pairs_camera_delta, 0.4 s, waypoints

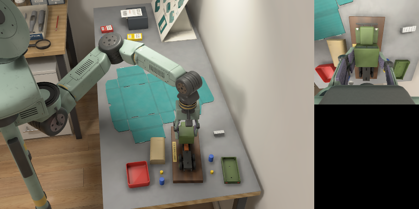R 111 106 1460, 2 72 69, 100 -2 -1, 57. Base. Camera 1183, -2 -72 -69

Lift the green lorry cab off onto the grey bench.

position x=+3 y=-36 z=-35 rotation rx=+0.0 ry=+0.0 rz=+0.0 grip=-6 | base forward=+0 left=+0 turn_left=+0.0
